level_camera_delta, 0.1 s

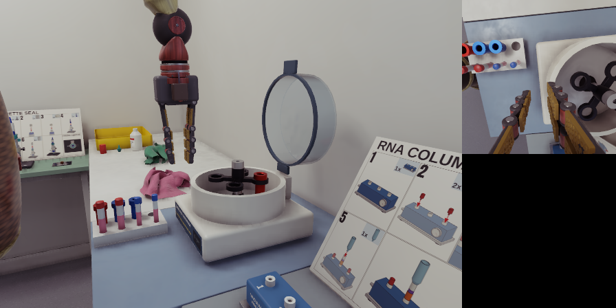R -121 176 709, 1 100 1, 93 -1 36, 28. Base. Camera 1204, 0 24 97, 100 1 0

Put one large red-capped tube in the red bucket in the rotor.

R445505493500499501500 B500500500
